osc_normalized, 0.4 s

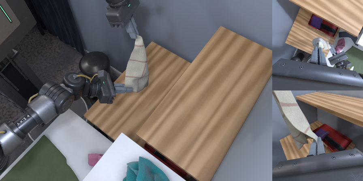R 637 67 1104, 69 56 -46, 69 -70 17, 2. L 616 170 1291, 32 1 -95, 3 -100 0, 3. Base. Camera 857 -269 1842, -23 41 -88, 90 44 -3

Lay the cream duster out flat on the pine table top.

[-0.006, -0.117, 0.049, -0.316, 0.024, -0.001, 0.95, 0.086, 0.083, -0.103, 0.003, -0.010, -0.201, 0.95, 0.000, 0.000, 0.000]
